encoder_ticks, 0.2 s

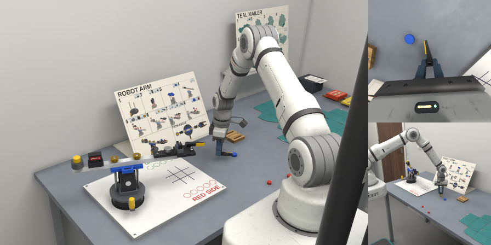R joints 24 58 88 1 33 119, 606 -243 39, 1 1 -100, -59 81 0, 17. Torso joints 582. Base. Camera -296 705 827, 68 -57 -45, -63 -77 2
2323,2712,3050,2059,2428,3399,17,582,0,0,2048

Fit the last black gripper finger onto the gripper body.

2321,2642,3077,2058,2470,3371,0,582,0,0,2048
